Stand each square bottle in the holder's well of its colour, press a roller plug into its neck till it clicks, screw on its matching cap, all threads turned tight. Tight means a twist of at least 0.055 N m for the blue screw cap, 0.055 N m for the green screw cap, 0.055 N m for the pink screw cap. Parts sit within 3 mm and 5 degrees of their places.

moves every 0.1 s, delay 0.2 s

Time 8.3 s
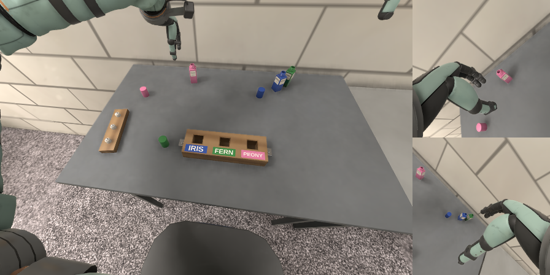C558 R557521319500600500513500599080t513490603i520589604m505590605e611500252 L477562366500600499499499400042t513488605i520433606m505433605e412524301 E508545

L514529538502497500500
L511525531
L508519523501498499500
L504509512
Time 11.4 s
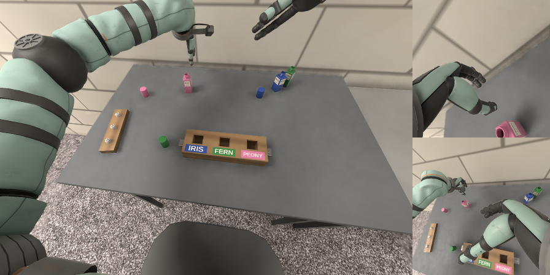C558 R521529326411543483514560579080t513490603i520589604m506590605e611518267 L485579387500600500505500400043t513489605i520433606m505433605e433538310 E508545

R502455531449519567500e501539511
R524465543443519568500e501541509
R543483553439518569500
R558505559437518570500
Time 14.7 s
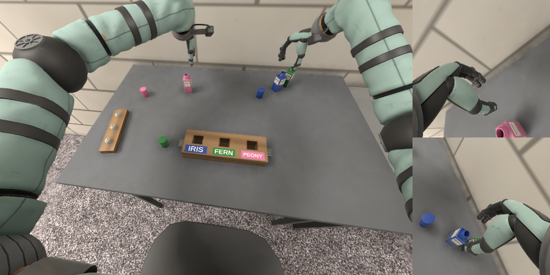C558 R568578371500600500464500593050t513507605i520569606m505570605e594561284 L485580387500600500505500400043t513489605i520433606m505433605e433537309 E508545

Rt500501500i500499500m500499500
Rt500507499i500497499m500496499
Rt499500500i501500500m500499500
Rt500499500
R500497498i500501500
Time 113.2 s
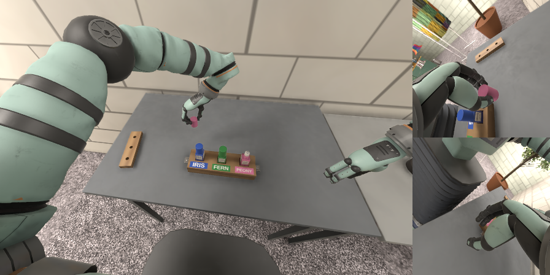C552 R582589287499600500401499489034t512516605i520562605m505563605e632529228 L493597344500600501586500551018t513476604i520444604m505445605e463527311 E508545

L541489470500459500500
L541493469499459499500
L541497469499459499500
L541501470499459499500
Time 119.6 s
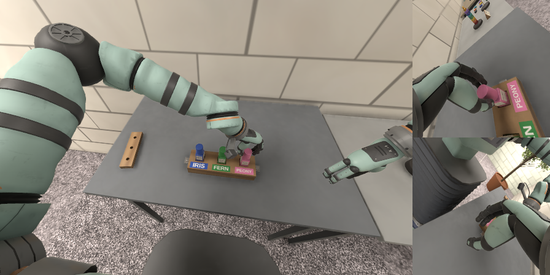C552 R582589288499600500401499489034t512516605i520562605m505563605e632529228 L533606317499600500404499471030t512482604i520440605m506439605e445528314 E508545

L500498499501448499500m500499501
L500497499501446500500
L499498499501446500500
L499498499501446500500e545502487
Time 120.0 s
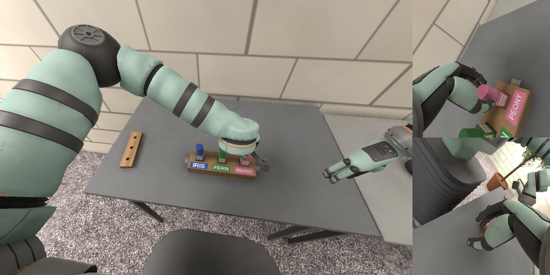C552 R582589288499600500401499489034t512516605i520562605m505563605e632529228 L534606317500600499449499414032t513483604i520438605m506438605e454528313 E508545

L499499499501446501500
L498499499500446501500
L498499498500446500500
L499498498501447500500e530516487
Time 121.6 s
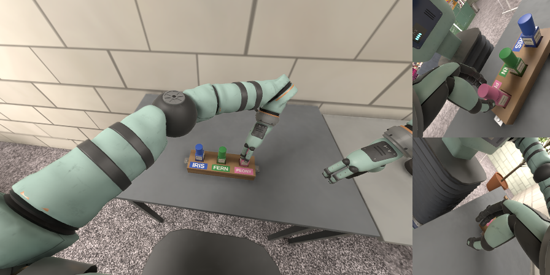C552 R581589288499600500401499489034t512516605i520562605m505563605e632529228 L533606317500600500540500592032t513483604i520438605m506438606e483552304 E508545

L499498499501447499500
L499498499501446499500
L498498499500446500500
L498498499499446500500
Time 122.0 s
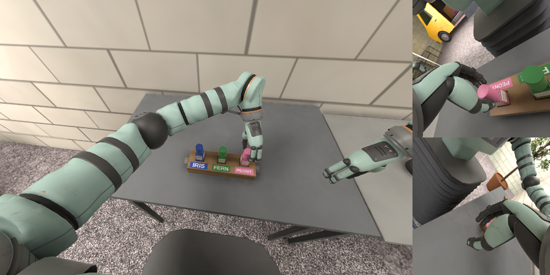C552 R582589288499600500401499489034t512516605i520562605m505563605e632529228 L534606317500600501461499592032t513483604i520438605m506438606e464570310 E508545

L499498499499449499500t500498501i500501501m500504500
L499498498500464499500t500496501i500504501m500506500
L499498498500481500500t500495500
L500498499499493500500t500494500i500506500m500505500
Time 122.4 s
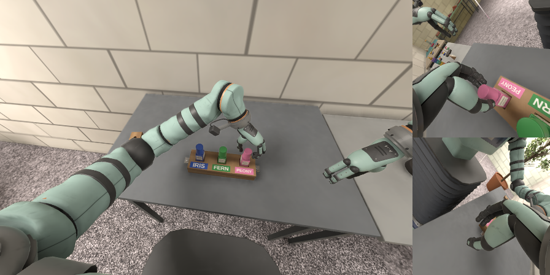C552 R582589288499600500401499489034t512516605i520562605m505563605e632529228 L533606317500600501408500539031t513483604i520438605m506440606e452589304 E508545

Lt500496499i500503499m500502499
L499499499500500500500t501490498i499505499m500505498
Lt501486496i499506498m499507497
L498499499500501500500t501486496i499506498
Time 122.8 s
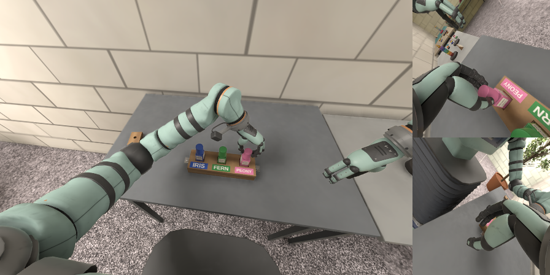C552 R582589288499600500401499489034t512516605i520562605m505563605e632529228 L533606317500600500404500529021t513478604i520444605m506444605e450592303 E508545

L499500499500508500500i499507498m499508497
L499502499500518500500
L499502499500534500500
L499501499500547500500t500485496
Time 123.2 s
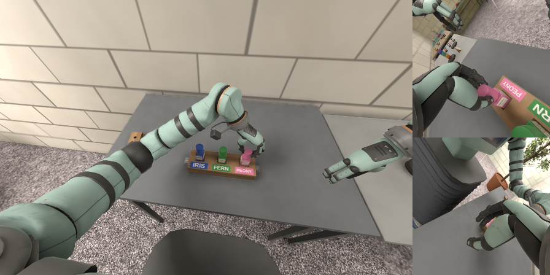C552 R582589288499600500401499489034t512516605i520562605m505563605e632529228 L534606317500600500407500537018t513476604i520445605m505445605e451591303 E508545

L499501500500552500500t501483495i499507498m500508498
L499501500500553500500t501481494i499508498m500509497
L500500499500554500500
L499500499500554501500
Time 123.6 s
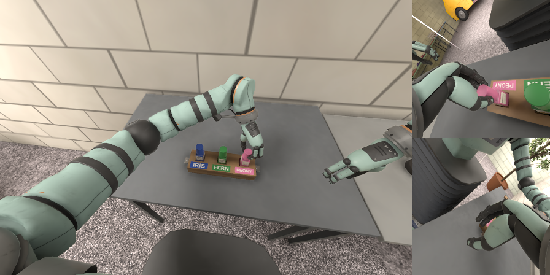C552 R582589288499600500401499489034t512516605i520562605m505563605e632529228 L533606317500600500452500588018t513476604i519445605m505446605e458576309 E508545

L499500499500553500500t500481494
L499500499500553500500
L499500499501554500500t500482494m500508497
L499500499501554500500
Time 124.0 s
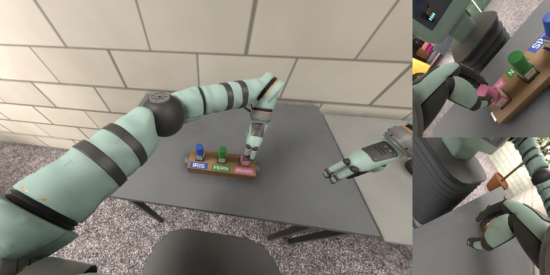C552 R582589288499600500401499489034t512516605i520562605m505563605e632529228 L533606317500600499531500595018t513476604i519445605m505446605e477556308 E508545

L498500499501554500500t500484495i499507498e521485486
L498500499501554501500e509489493
L498500499500554501500
L499500499500554500500t500485495m500508497
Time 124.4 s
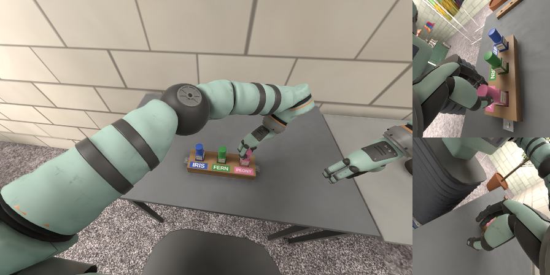C552 R581589288499600500401499489034t512516605i520562605m505563605e632529229 L533606317500600500590500543018t513476604i520445605m505445605e490546301 E508545

L499499499500554500500
L498499499500554500500
L498500499500553500500
L499499499500553500500
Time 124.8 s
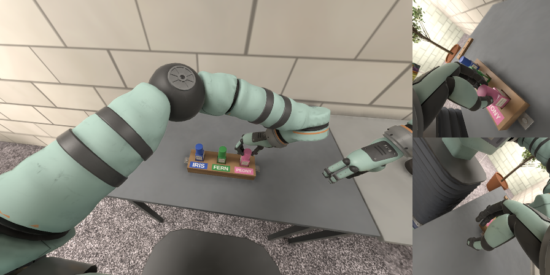C552 R581589288499600500401499489034t512516605i520562605m505563605e632529229 L533606317500600500589500454018t513476604i519445605m505445605e486535302 E508545

L499499499500553500500t500483495
L499499499500553500500e469491514
L498499499500552500500
L498499500500552500500
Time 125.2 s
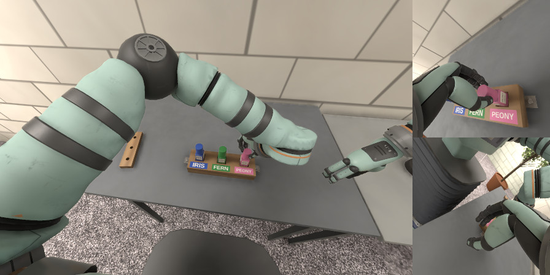C552 R582589288499600500401499489034t512516605i520562605m505563605e632529229 L533606317500600500537500407018t512476604i519445605m505445605e478529306 E508545

L499499500500553500500
L499499499499553500500t500485495e455508513
L499499499499552500500
L499499500499551499500
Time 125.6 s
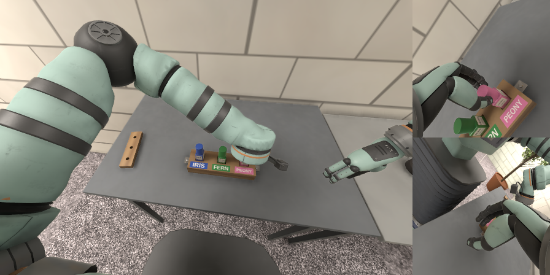C552 R582589288499600500401499489034t512516605i520562605m505563605e632529228 L533606317499600500449500414018t512476604i519445605m505445605e457528313 E508545

L498500500499549500500
L498500500499546500500t501486496m500507498
L500499501499534499500t500493498i500503499m500504499
L500498502499518499500t500501500i500499500m500501500
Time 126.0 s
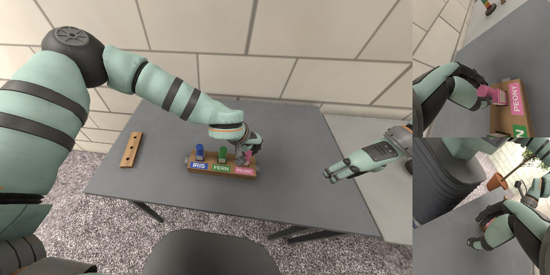C552 R582589288499600500401499489034t512516605i520562605m505563605e633529228 L533607316498600501407499464018t512476604i519445605m505445605e447529314 E508545

L500499500500507499500m500499500
L499499499t499501500i500498500m500498500
Lt499501500i500498500m500497500
Lt499503500i500497500m500496500
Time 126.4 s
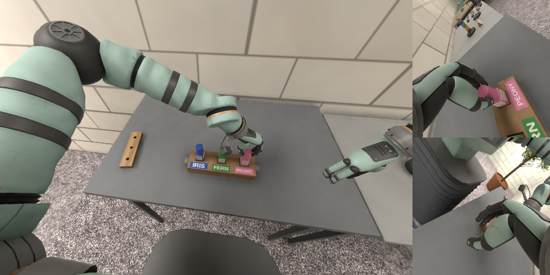C552 R582589288499600500401499489034t512516605i520562605m505563605e632529228 L533607317500600501401500489021t512478604i520444605m505444605e446527314 E508545

Lt500505500i500496500m500495500
Li500496500
Lm501498500
L498499499500490501500m501499500e501501500
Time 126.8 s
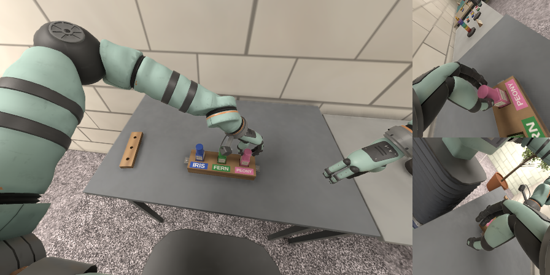C552 R582589288499600500401499489034t512516605i520562605m505563605e632529228 L533607317500600501401500489030t512482604i520440605m505439605e446527314 E508545

L498499499500473501500
L499499499500462500500
L500499499500456499500
L500498499501452499500
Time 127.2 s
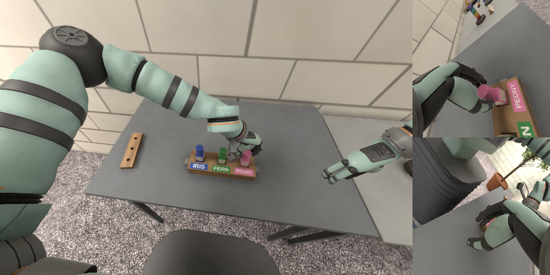C551 R582590288499600500401499489034t512516605i520562605m505563605e632529229 L533608317499600500410499456032t512483604i520439605m505438605e447529314 E508545

L500498499501451500500
L500498500501451500500
L499498499501452500500
L498498499501452500500
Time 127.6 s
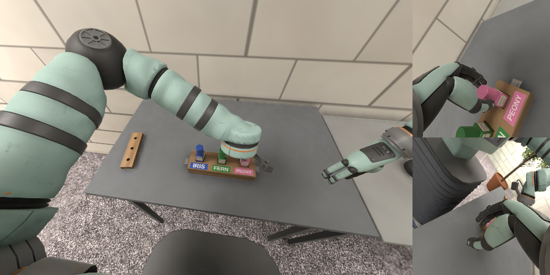C551 R582590288499600500401499489034t512516605i520562605m505563605e632529229 L534608317500600499462500407032t512483604i520439605m506438605e460529312 E508545

L498498499501451501500
L498498498500456501500t501496500i500503500m500504500e533507488
L499498498500470500500t501495500i500504500m500505500
L499498499500485500500m500505500
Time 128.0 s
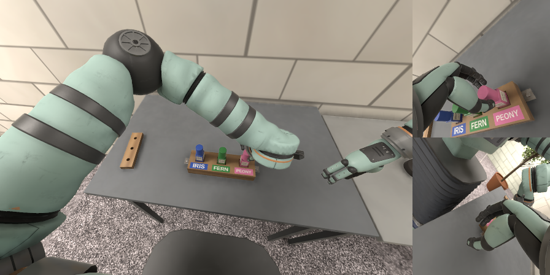C551 R582590288499600500401499489034t512516605i520562605m505563605e632529229 L533607318500600500524500403032t512483604i520439605m506438605e472529308 E508545

L498497499500494501500t500496500i500504500m500505500
Lt500497500i500504500m500503500
Lt500495499i500501500m500503499
Lt501488497i500504499m500506498
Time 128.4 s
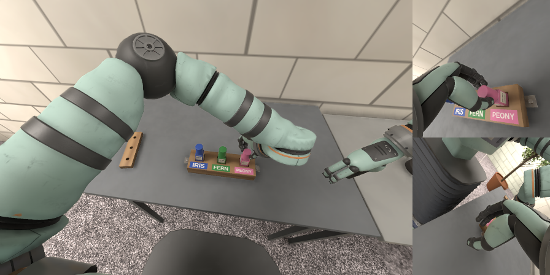C552 R582589288499600500401499489034t512516605i520562605m505563605e632529228 L533606317500600500545500411022t513479604i520444605m506444606e478529306 E508545

Lt502481494i499507498m499509496
hold
L499499499t501483495i499508498m499511496
Lt500489497i499505499m500508497
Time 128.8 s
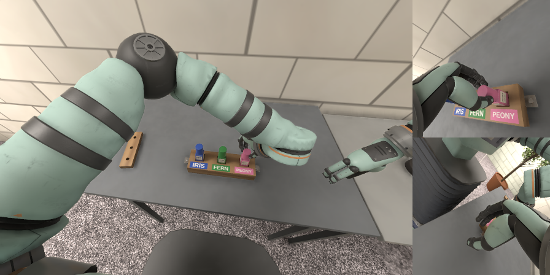C552 R582589288499600500401499489034t512516605i520562605m505563605e632529228 L533606317499600500545500410018t514476604i520445605m505444605e478529306 E508545

L499499499500502499500
L499500499500510500500
L498501499500520500500
L498500500500534500500t499487496i500506498m500508497
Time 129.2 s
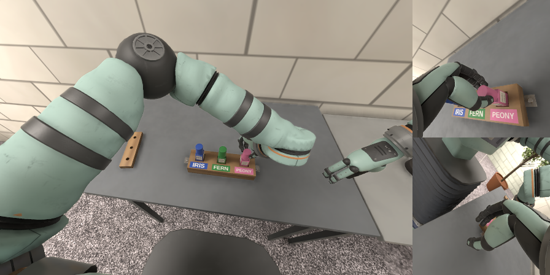C552 R582589288499600500401499489034t512516605i520562605m505563605e632529228 L533607317500600500539500408018t514476604i519445605m505445605e477529306 E508545

L498500500500545500500t498484495i500507498m500509497e468499513
L498500499500549500500t498482494i499508498m500509497
L499500499499550500500m500509497
L499500499499551500500t496482494
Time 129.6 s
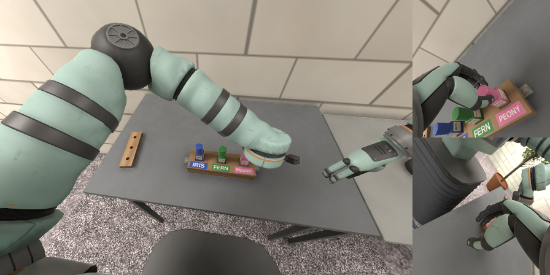C552 R582589288499600500401499489034t512516605i520562605m505563605e632529229 L533606317499600501488500401018t515476604i520446605m505446605e469527310 E508545

L500500499500545499500t492484494m500507497
L500499499500526499500t489485495
L499499499t487487496i500507498m501506498
Lt486489496i500506498
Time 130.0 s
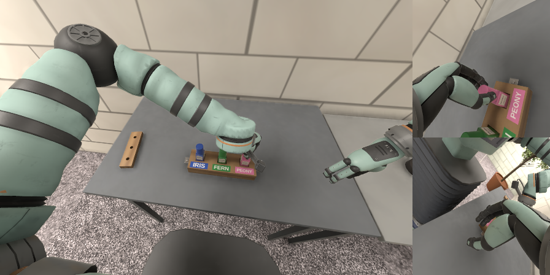C552 R582589288499600500401499489034t512516605i520562605m505563605e633529228 L534607317500600500429500429015t522474603i519446605m504447605e453528313 E508545

Lm502505498
L499499499500500500500t494494498i500503499m501504498
L499499499500498500500t498498500i500501500m500501500
L499499499500496500500t500501500i500499500m499499500
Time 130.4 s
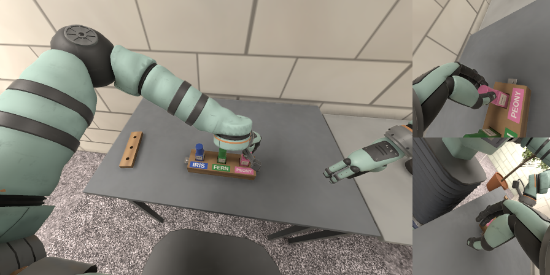C552 R582589288499600500401499489034t512516605i520562605m505563605e632529228 L533607317500600500428500431015t521474604i520446605m504447605e451529314 E508545

Lt499501500i500498500m499498500
Lt499502500i499497500m500497500
Lt499503500i500497500m500497500
Lt496508500i500494500m500493500
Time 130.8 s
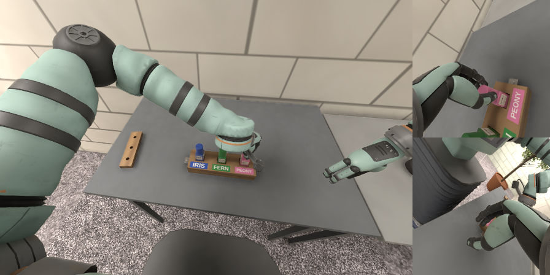C552 R582589288499600500401499489034t512516605i520562605m505563605e632529228 L534607317500600500431500428018t523475604i520444605m503445605e452529314 E508545

Lt493508501m501493500
Lt493506501
Lt494503501
L498495499i500499500
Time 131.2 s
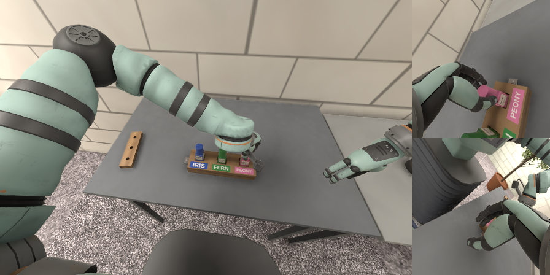C552 R582589288499600500401499489034t512516605i520562605m505563605e632529228 L533607317500600500431500428031t518482604i520439605m504439605e452529314 E508545

L497482499m501500500
L492470499t499504500i500496501m501497501
L481467498t499509500i500490501m501491501
L471469497t499513499i500487500m500488500
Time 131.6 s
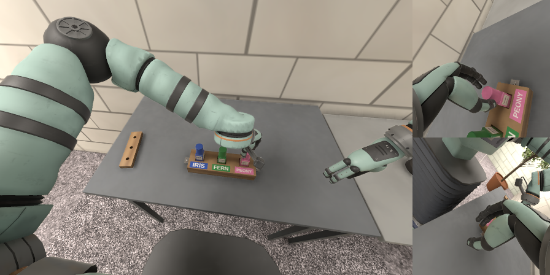C552 R582589288499600500401499489034t512516605i520562605m505563605e632529228 L533602317500600500431500428034t514484605i520438605m505437605e451526313 E508545

L465471497t499510500
L463473498
L463475498
L465477498m500499500
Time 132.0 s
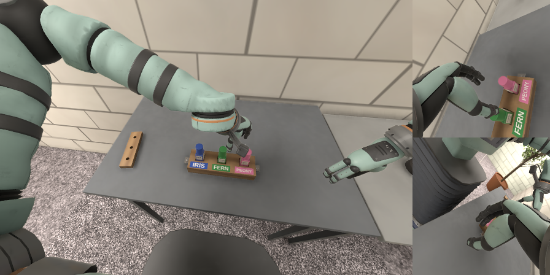C552 R582589288499600500401499489034t512516605i520562605m505563605e632529228 L518587316500600500431500428059t513496605i520425605m505425605e433515309 E508545

L472481497
L480486498
L489493499
hold
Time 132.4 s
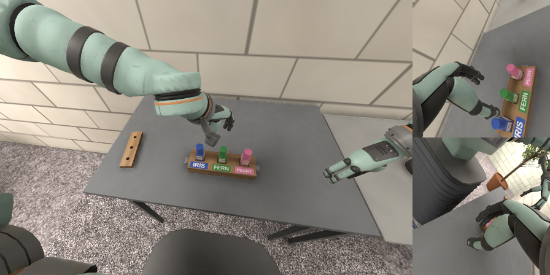C552 R582589288499600500401499489034t512516605i520562605m505563605e633529228 L507580316500600500431500428060t512497605i520424605m505425605e420510303 E508545

hold
hold
hold
hold
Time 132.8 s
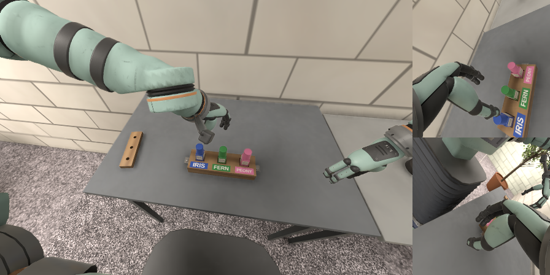C552 R582589288499600500401499489034t512516605i520562605m505563605e632529228 L506579316500600500431500428060t512497605i520424605m505425605e419510302 E508545

hold
hold
hold
hold
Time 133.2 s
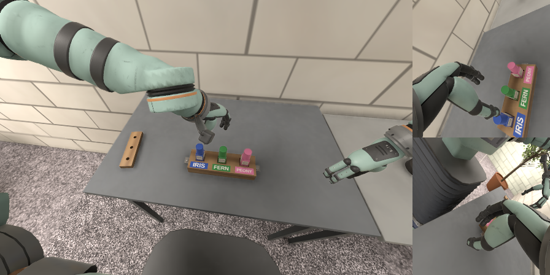C552 R582589288499600500401499489034t512516605i520562605m505563605e632529228 L506579316500600500431500428060t512497605i520424605m505425605e419510302 E508545

hold
hold
hold
hold
